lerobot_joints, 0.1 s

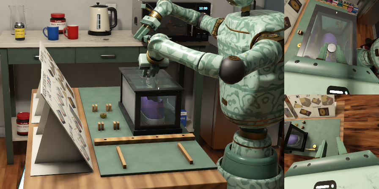R joints 120 95 -90 125 -114 76 -4, 477 -402 270, 68 18 -71, 25 -97 0, 32. L joints 92 44 -75 96 -85 75 -65, 528 82 203, -1 -73 -68, -100 1 0, 27. Torso joints 270. Base. Camera 936 1807 647, -21 -93 -29, -98 21 3
{"right_j1.pos": 120.1, "right_j2.pos": 95.2, "right_j3.pos": -89.9, "right_j4.pos": 124.6, "right_j5.pos": -113.8, "right_j6.pos": 75.7, "right_j7.pos": -3.8, "right_grip.pos": 29, "left_j1.pos": 91.9, "left_j2.pos": 43.8, "left_j3.pos": -74.9, "left_j4.pos": 96.2, "left_j5.pos": -85.1, "left_j6.pos": 75.2, "left_j7.pos": -65.2, "left_grip.pos": 25, "t1.pos": 270.1, "forward.pos": 0.0, "left.pos": 0.0, "turn_left.pos": 0.0}

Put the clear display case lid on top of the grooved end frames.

{"right_j1.pos": 120.1, "right_j2.pos": 95.3, "right_j3.pos": -89.9, "right_j4.pos": 124.7, "right_j5.pos": -113.8, "right_j6.pos": 75.7, "right_j7.pos": -3.9, "right_grip.pos": 29, "left_j1.pos": 91.4, "left_j2.pos": 43.9, "left_j3.pos": -74.9, "left_j4.pos": 96.3, "left_j5.pos": -85.1, "left_j6.pos": 74.8, "left_j7.pos": -65.3, "left_grip.pos": 15, "t1.pos": 270.2, "forward.pos": 0.0, "left.pos": 0.0, "turn_left.pos": 0.0}
